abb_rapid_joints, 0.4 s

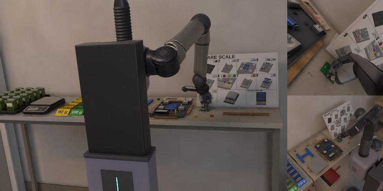R joints 125 22 0 111 13 26 -25, 499 -243 14, 0 0 -100, 98 -19 0, 13, tips 13 25 104, 20 51 105, 6 51 105, -8 34 52. Torso joints 766. Base. Camera -1205 -491 550, 92 31 -25, 30 -95 -8
MoveAbsJ [125.1,22.3,-0.1,111.2,12.6,25.6,-25.4], vmax, fine, tool0;
g_MoveTo 13.4;
Set_thumb [12.8,25.3,104.2];
Set_index [19.9,51.2,105.3];
Set_middle [5.7,51.3,104.9];
Set_ring [-8.1,34.3,52.1];
Set_torso [766.2];
Set_base [0.0,0.0,0.0];

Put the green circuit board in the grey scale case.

MoveAbsJ [129.4,11.4,1.7,110.6,20.4,20.1,-24.5], vmax, fine, tool0;
g_MoveTo 0.5;
Set_thumb [13.9,38.9,100.0];
Set_index [18.9,45.0,103.6];
Set_middle [5.1,45.9,102.8];
Set_ring [-8.1,34.3,49.7];
Set_base [-0.1,-0.1,0.0];
